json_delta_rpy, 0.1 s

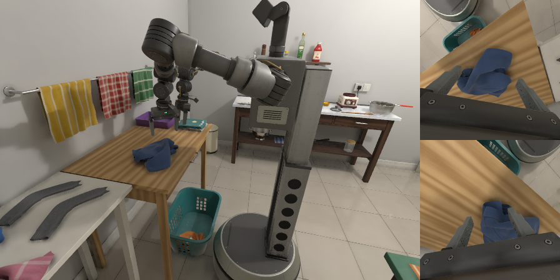R 546 -145 284, 9 8 -99, -73 68 -1, 70. L 531 135 331, 9 -10 -99, 72 69 -1, 110. Base. Camera 129 993 714, 18 -89 -42, -98 -21 2

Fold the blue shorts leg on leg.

{"right": {"position": {"x": 4.1, "y": 3.3, "z": -2.7}, "rotation": {"roll": -0.4, "pitch": -0.1, "yaw": 3.6}}}
